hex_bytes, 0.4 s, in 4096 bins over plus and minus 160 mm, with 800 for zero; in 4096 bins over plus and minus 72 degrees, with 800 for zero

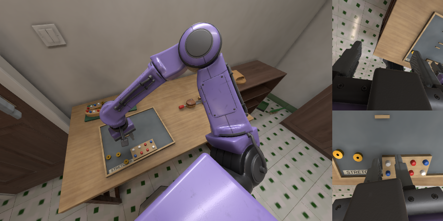R -188 511 256, 1 100 1, 79 -1 61, 29. L -533 281 198, 0 100 0, 78 0 63, 94. Base. Head -39 49. Camera 598, 0 75 66, 100 0 0

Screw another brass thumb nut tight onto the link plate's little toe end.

8105AC9107FF7FD73DB25800800800800800800000800800800800800
